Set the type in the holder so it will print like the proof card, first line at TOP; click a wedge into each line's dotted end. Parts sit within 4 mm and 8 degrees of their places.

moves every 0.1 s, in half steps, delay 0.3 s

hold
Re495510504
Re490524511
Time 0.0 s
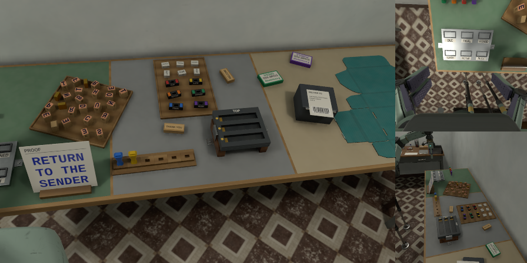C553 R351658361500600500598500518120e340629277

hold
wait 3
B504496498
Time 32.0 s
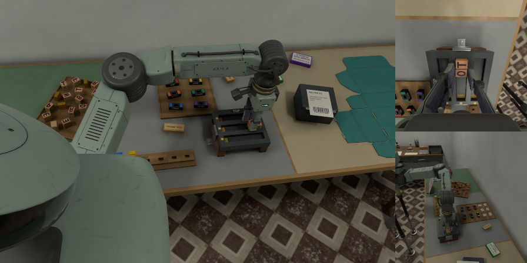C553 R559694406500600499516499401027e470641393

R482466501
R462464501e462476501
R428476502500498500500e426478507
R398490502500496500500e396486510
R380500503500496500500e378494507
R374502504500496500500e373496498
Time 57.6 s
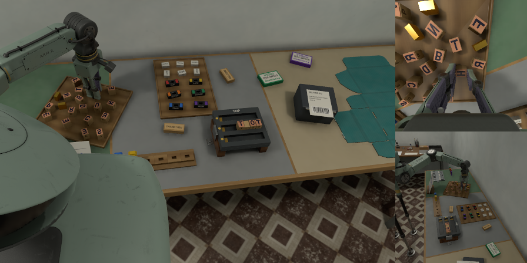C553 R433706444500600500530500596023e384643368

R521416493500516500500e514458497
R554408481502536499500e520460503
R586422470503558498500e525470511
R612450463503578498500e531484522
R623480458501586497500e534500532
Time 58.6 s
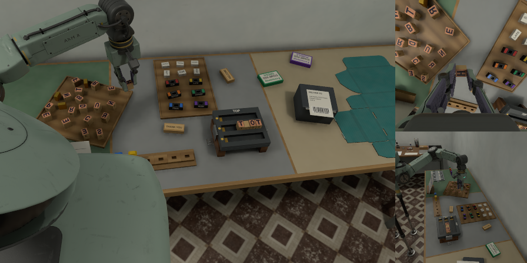C553 R467684432503600501590497544023e394634374

R629500453499590494500e583520550
R629500453499590494500e593518547
R628500454497588495500e601516542
R632500454497590495500e615520539
R628502454497590495500e622520530
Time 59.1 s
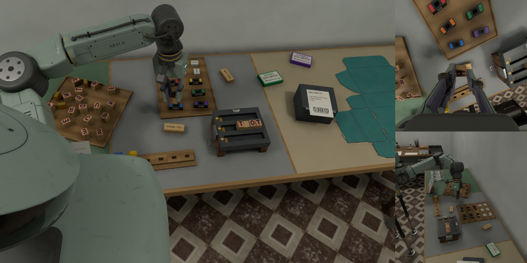C553 R502684420507600496593492464023e413639387

R622500457497586495500e624516520
R609500462496576497500e617508508
R584502469499558498500
R553504480499538498500
R523508492499518498500
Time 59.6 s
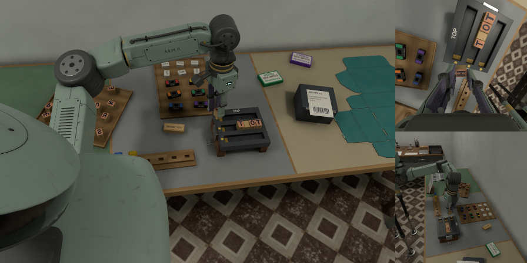C553 R535684408505599488538487409023e443644396

R508516498
R500522500
R498522501502500499500
R498514501
R500508500500500500500
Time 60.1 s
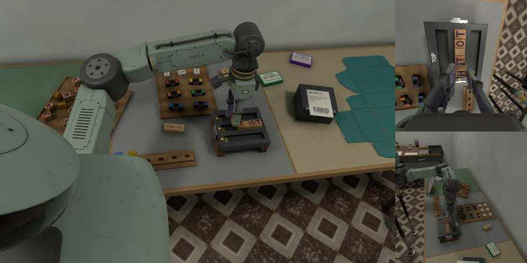C553 R545686405502599486515485402023e457646396

hold
hold
R500500500
hold
hold
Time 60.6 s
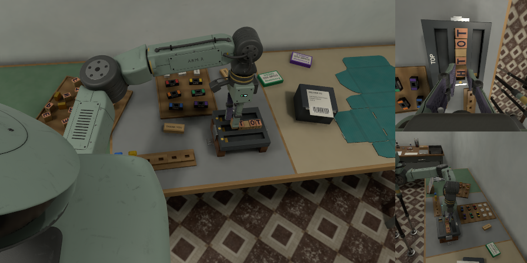C553 R545689405502599486515486402023e457648397

R500502500
R503504501
R504508500
R503510501
R500510500
R498508501503500501500
R500508500507500501500
R502508499512500500500
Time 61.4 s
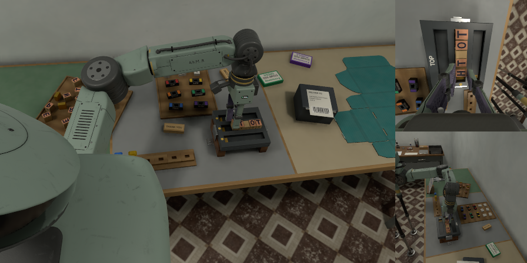C553 R545691405502599486515486402023e457648397

R503508496515500503500
R503510496517500502500e501482497
R503508496513500502510
R502504499505500502504
hold
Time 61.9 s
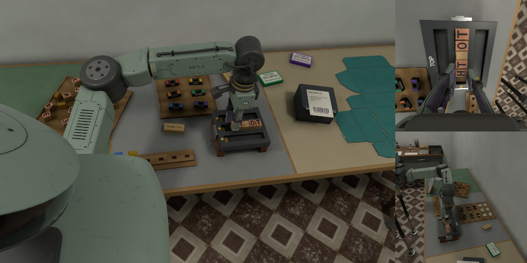C553 R546693404501600495515495401023e457648397

hold
R500502500
R500502500
hold
hold
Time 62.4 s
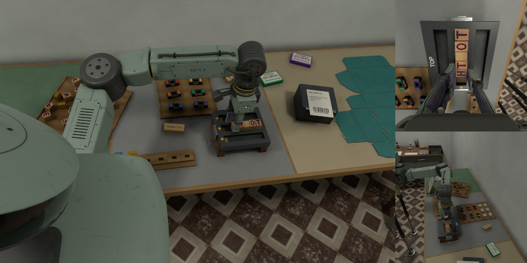C553 R546694404500600500515500401026e457646396

R500488500
R496476500
R481464499500498500500
R461464499500496500500
R427476500500494500500e428488499
R396492499500492500500e397492496
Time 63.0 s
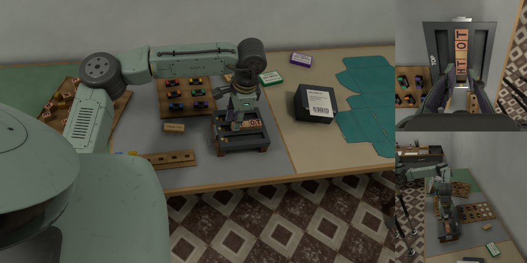C553 R545691404500600499515499401027e457645396

R374498500500490500500e375500490
R367498499500490500500e370504481
R364500498498490501500e372508471
R364502498499490503500e375504460
R366502497499490503500e374484442
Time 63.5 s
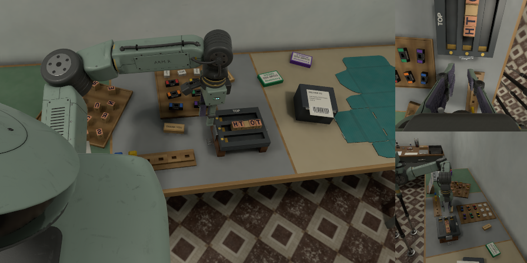C553 R518686404501600501523500403027e429643394

R363500496498488501500e376482430
R366500497498490501500e387500428
R367500499498490501500e395518426
R367502499498490501500e401494409
R368502498498490501500e409488399
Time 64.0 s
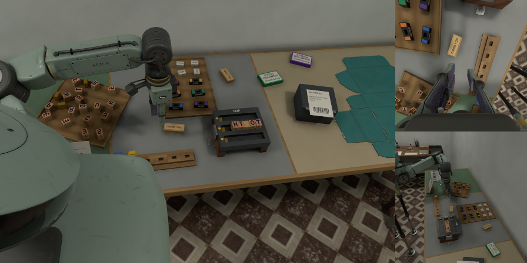C553 R486686403501600501531500405027e402641382

R366500497499490503500e419502401
R368502498499490503500e431514406
R380512498499490503500e446492404
R399522499498492501500e457494414
R428538499498494501500e472510445
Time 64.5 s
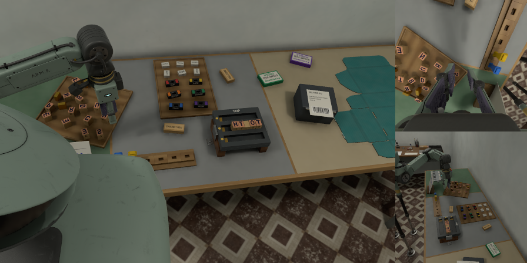C553 R451686402501600500540500408027e377643358

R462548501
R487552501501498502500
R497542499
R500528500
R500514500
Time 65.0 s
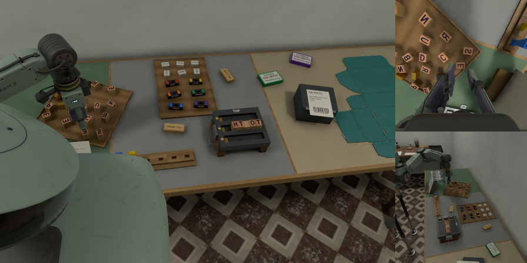C553 R431696402500600499545499411027e366647340

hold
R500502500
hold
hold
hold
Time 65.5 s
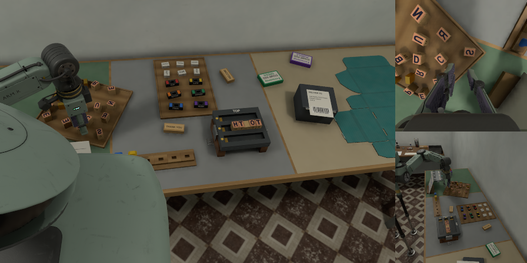C553 R431700402500600500545500411027e366649340

R496500505500494500505
R491500509500484500500
R481500515500468500500e502486495
R472500520500456500500
R476498518500462500500
R484500513500474500500
R492500507500488500500
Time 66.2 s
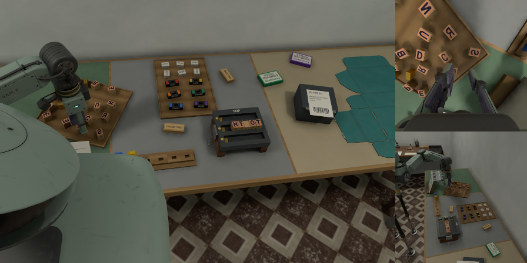C553 R428701404500600500559500419032e366647339

hold
hold
hold
hold
R502508499
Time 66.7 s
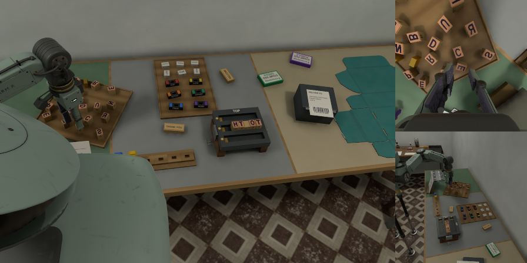C553 R425700407500600500571499430032e366647339

R503516498
R502524499
R499526498
R499520498
R500514500500504500500
R500506500500516500500
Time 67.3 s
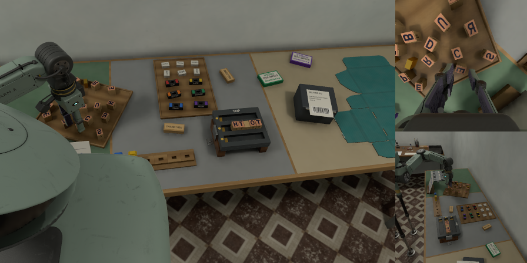C553 R426704406500600500571500430032e365648339

R500502500500530500500e500502500
R500500500500538500500
R500500500500536500500
R501500502500522500500
R500500500
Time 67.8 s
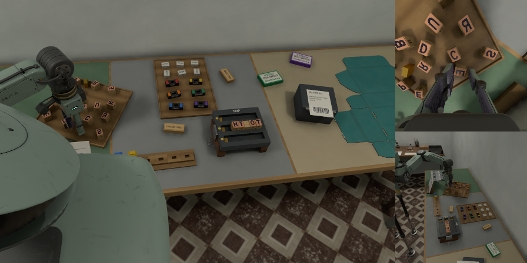C553 R425707406500600500560500420032e365651339

hold
hold
R500500500500500500487
hold
hold
hold
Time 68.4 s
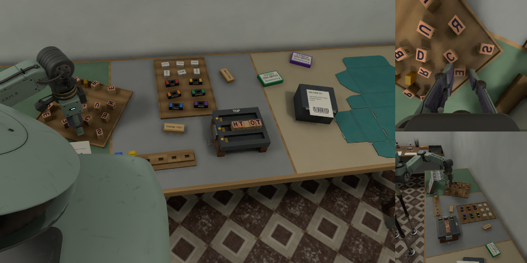C553 R426707406500600499549500413032e365652340

hold
R500500500500500500495
hold
hold
R500486500
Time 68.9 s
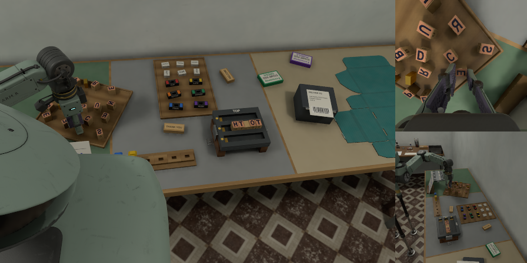C553 R426707406500600499549500413023e365652340

R500470500
R509440500e506468503
R523416501500502500500e514452513
R555410499499506498500e527446533
R587422500497508499500e540448555
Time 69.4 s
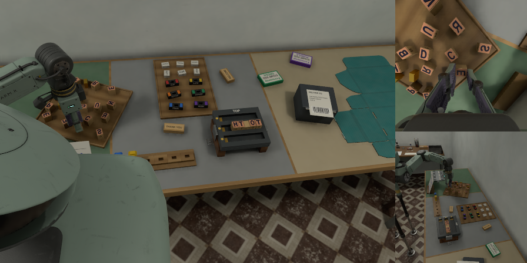C553 R426700406500600500549500413023e366648340

R611454498495510498500e551462575
R629478497496512497500e559472586
R633496497496512497500e568480588
R633500497495512496500e576482586
R634502498495512496500e584484584
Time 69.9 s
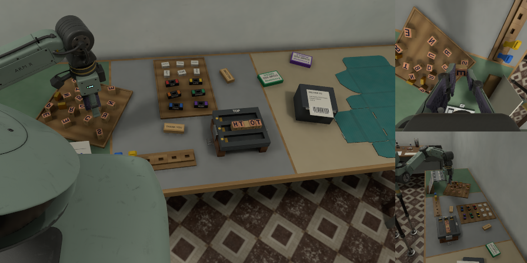C553 R446684406501600497543497410023e373638350

R636500497495512496500e592488582
R633500497496510497500e598492576
R635500496496512497500e605492569
R632502498496512497500e608496561
R632502498496512497500e612498552
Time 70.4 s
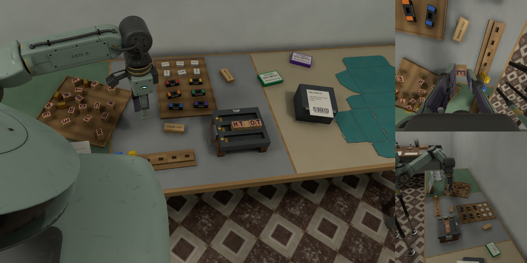C553 R481684405502600493533493406023e394633373

R632500498496512497500e617502545
R632500498498512497500e619506537
R625500499498510497500e616508527
R615502497496510497500e611510518
R587502500
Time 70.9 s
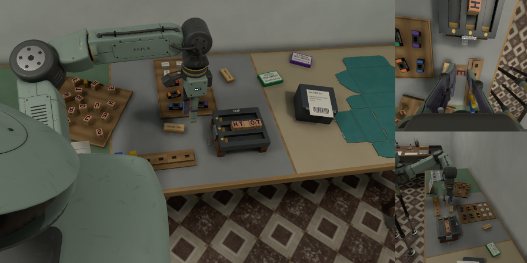C553 R516684404501599488522488403023e424632389

R556504501499504498500
R526510501
R507518501
R501522502
R498522501
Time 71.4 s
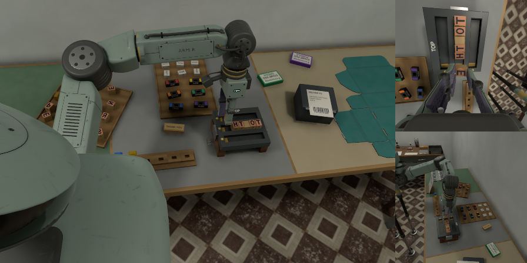C553 R539684404502599486516486402023e450634393

R498518501
R498510501
hold
hold
R500500500
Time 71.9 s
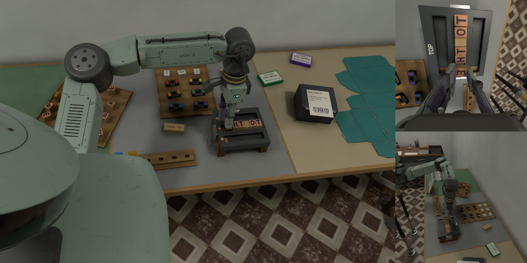C553 R540689404502599486516486402023e450637394

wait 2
R503502501
R505506502
R505508502
R503508501
R500508500502500499500
R500510500
R500510500507500501500e501490497
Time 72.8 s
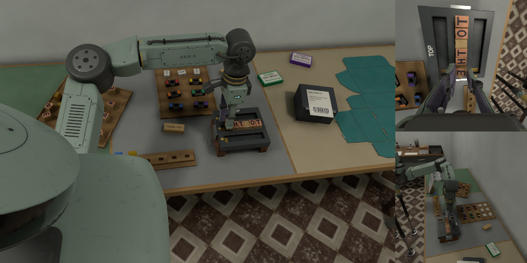C553 R540690404502599486516486402023e451638395

R502508499513502502500
R503508496517502502500
R503512496517500502500
R503510498513500502510
R502504499505500502504
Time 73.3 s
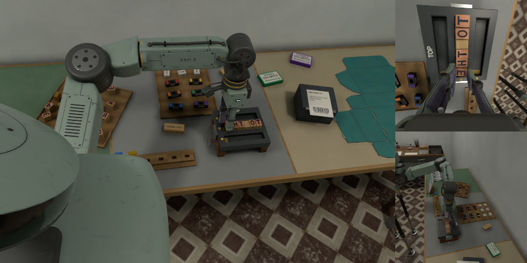C553 R540692404502600491516491402023e451636394

hold
hold
hold
hold
R500488500
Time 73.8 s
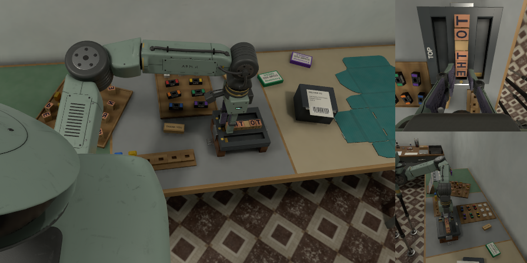C553 R541694403500600500515500401027e451635394

R497474499e498502501
R483464503500502500500e486508503
R464464506500504500504e469504501
R432476513500510500500e436498497
R401490516500514500500e407500493
R381500521500516500500e390508488
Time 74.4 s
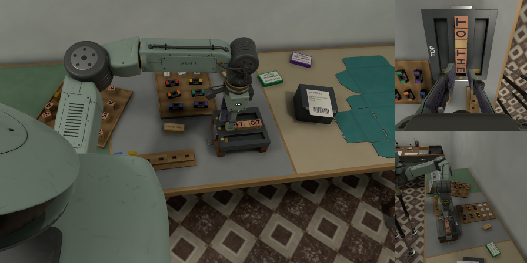C553 R540689403500600500515500401027e450635394

R374500520498516501500e385510479
R369500520499518503500e386514472
R369500520499518503500e388516464
R370502522500518500500e393518457
R369502523498518501500e395522451
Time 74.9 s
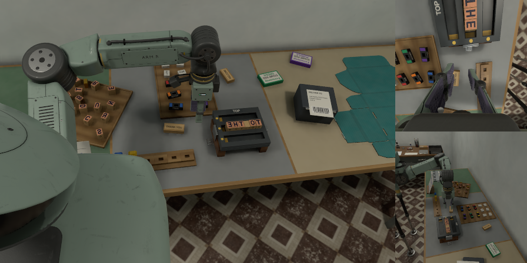C553 R514686408501600500503500400031e426636391

R372500521498518501500e407524449
R369500520499518503500e410524442
R369502520501518502500e417512434
R374502520501516502500e427490426
R384512519499516503500e441494435
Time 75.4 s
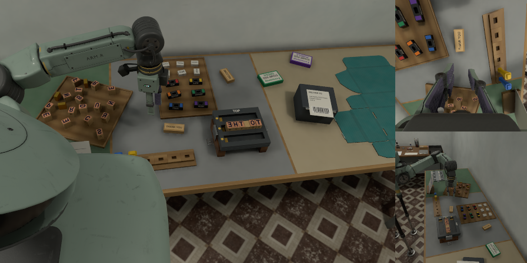C553 R480686413501600500487500401031e397642379

R402522518498514501500e455514452
R433538512
R462548505500504500500
R486550503
R497544502
